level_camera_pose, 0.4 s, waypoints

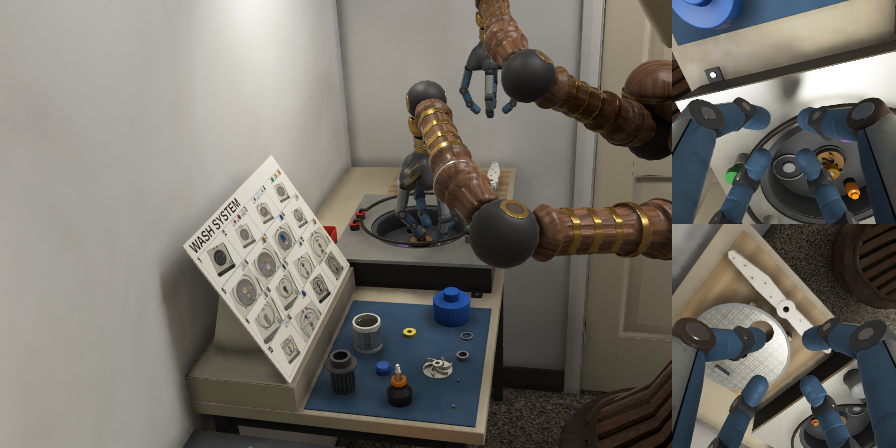R 364 570 1859, 0 100 0, -26 0 -96, 55, tips 0 -37 179, 37 0 179, 0 38 179, -37 0 179. L 145 685 1398, 1 100 0, -96 1 -29, 43, tips 0 31 179, 32 0 179, 0 -31 178, -31 -1 178. Camera 1679, -4 43 90, 100 10 0
R591643715500600500474500404055t500500500i500500500m500500500r500500500 L536671600501600500404501471043t500500500i500500500m500500500r500500500

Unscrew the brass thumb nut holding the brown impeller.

L534673621500600500413500549043t500499500
